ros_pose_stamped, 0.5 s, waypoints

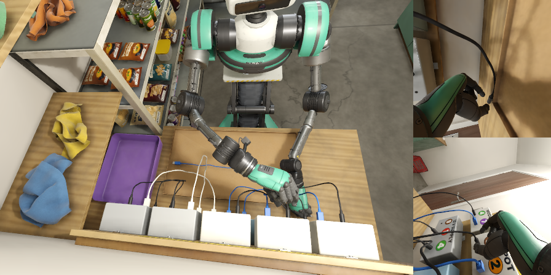R 673 81 380, 67 36 -65, -2 88 47, 16, tips 15 25 125, 15 69 125, 7 43 74, -10 40 66, -22 39 60. L 651 227 30, 30 64 -71, -94 35 -8, 9, tips 15 -30 124, 16 -65 126, 6 -44 74, -10 -40 66, -21 -39 60. Base. Camera 770 -41 1034, -40 -16 -90, -9 99 -14
right_pose: {position: {x: 0.6727, y: 0.0815, z: 0.3801}, orientation: {x: 0.075, y: 0.905, z: 0.228, w: 0.351}}
right_gripper: {position: 0.0157}
right_thumb: {thumb_x: 0.0155, thumb_y: 0.0255, thumb_z: 0.1246}
right_index: {index_x: 0.0153, index_y: 0.0690, index_z: 0.1254}
right_middle: {middle_x: 0.0066, middle_y: 0.0433, middle_z: 0.0736}
right_ring: {ring_x: -0.0101, ring_y: 0.0400, ring_z: 0.0659}
right_little: {little_x: -0.0216, little_y: 0.0390, little_z: 0.0597}
left_pose: {position: {x: 0.6509, y: 0.2266, z: 0.0300}, orientation: {x: -0.541, y: 0.750, z: 0.187, w: 0.332}}
left_gripper: {position: 0.0093}
left_thumb: {thumb_x: 0.0146, thumb_y: -0.0298, thumb_z: 0.1240}
left_index: {index_x: 0.0155, index_y: -0.0646, index_z: 0.1258}
left_middle: {middle_x: 0.0061, middle_y: -0.0436, middle_z: 0.0743}
left_ring: {ring_x: -0.0096, ring_y: -0.0403, ring_z: 0.0658}
left_little: {little_x: -0.0215, little_y: -0.0387, little_z: 0.0599}
base: {forward: 0.0000, left: 0.0000, turn_left: 0.000}

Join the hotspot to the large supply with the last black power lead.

right_pose: {position: {x: 0.6720, y: 0.0821, z: 0.3804}, orientation: {x: 0.077, y: 0.904, z: 0.225, w: 0.356}}
right_gripper: {position: 0.0158}
right_thumb: {thumb_x: 0.0157, thumb_y: 0.0258, thumb_z: 0.1246}
right_index: {index_x: 0.0152, index_y: 0.0686, index_z: 0.1252}
right_middle: {middle_x: 0.0066, middle_y: 0.0434, middle_z: 0.0731}
right_ring: {ring_x: -0.0101, ring_y: 0.0399, ring_z: 0.0659}
right_little: {little_x: -0.0208, little_y: 0.0388, little_z: 0.0590}
left_pose: {position: {x: 0.6559, y: 0.2263, z: 0.0296}, orientation: {x: -0.541, y: 0.750, z: 0.185, w: 0.333}}
left_gripper: {position: 0.0107}
left_thumb: {thumb_x: 0.0145, thumb_y: -0.0299, thumb_z: 0.1240}
left_index: {index_x: 0.0152, index_y: -0.0658, index_z: 0.1255}
left_middle: {middle_x: 0.0060, middle_y: -0.0436, middle_z: 0.0737}
left_little: {little_x: -0.0211, little_y: -0.0387, little_z: 0.0591}
base: {forward: 0.0004, left: 0.0000, turn_left: -0.001}
